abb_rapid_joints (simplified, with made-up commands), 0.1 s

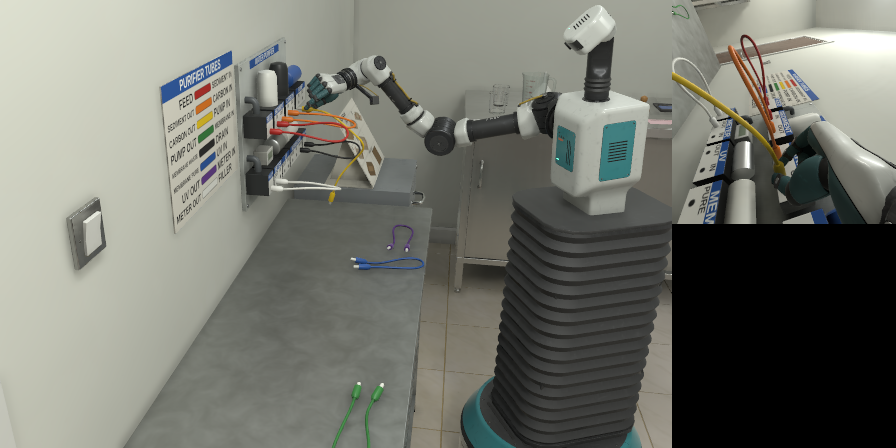R joints 66 34 76 68 -70 -66, 706 -384 1189, 80 2 -61, 37 78 50, 2, tips 16 35 123, 16 59 124, 7 45 62, -10 43 56, -22 42 51. Torso joints 296. Base. Camera 1102 1525 1668, -22 -89 -40, -97 24 0
MoveAbsJ [66.2,34.0,76.1,67.7,-70.3,-66.1], v10, fine, tool0;
g_MoveTo 2.0;
Set_thumb [16.1,35.0,123.3];
Set_index [16.1,58.8,124.2];
Set_middle [6.6,45.2,62.4];
Set_ring [-10.2,42.7,55.9];
Set_little [-22.0,42.0,50.6];
Set_torso [295.6];
Set_base [0.0,0.0,0.0];

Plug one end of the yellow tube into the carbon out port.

g_MoveTo 0.0;
Set_thumb [19.6,69.1,106.3];
Set_index [23.0,25.5,105.2];
Set_ring [-10.6,42.1,55.7];
Set_little [-21.6,42.0,50.5];
Set_base [-0.2,-0.2,0.0];
